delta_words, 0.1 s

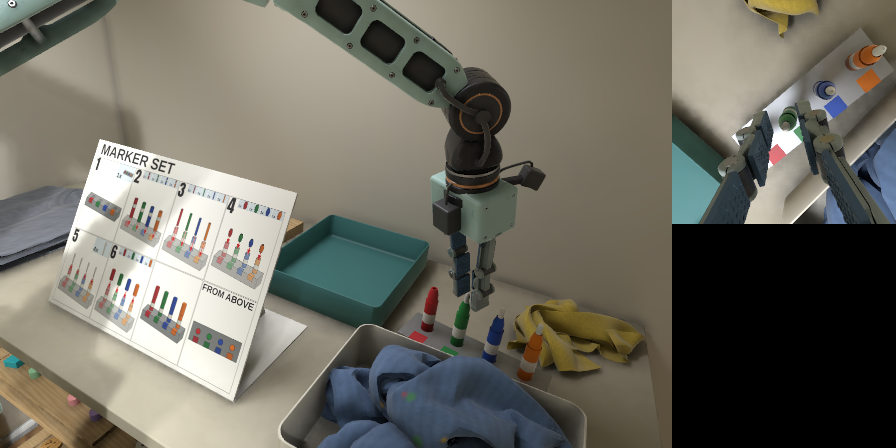R 219 353 531, 22 97 13, 45 2 -89, 26. Base. Camera 494, 3 44 90, 100 -6 0

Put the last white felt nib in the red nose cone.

R up 4 B500500500
